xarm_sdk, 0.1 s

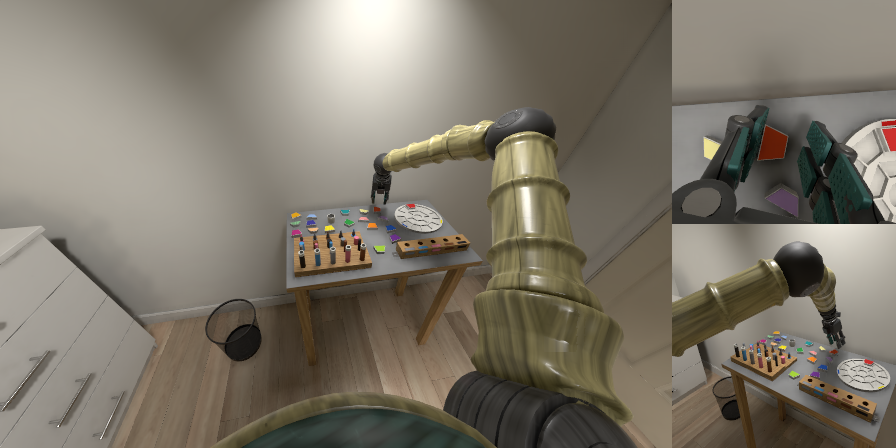R 891 -645 76, 29 -23 -93, -60 -80 1, 44. Camera 128 -38 666, 71 -34 -62, -43 -90 0
arm.set_servo_cartesian([890.8, -644.7, 76.2, 179.3, -21.8, -36.8])
arm.set_gripper_position(333)

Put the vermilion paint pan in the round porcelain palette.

arm.set_servo_cartesian([894.0, -636.4, 65.3, 179.9, -21.6, -33.6])
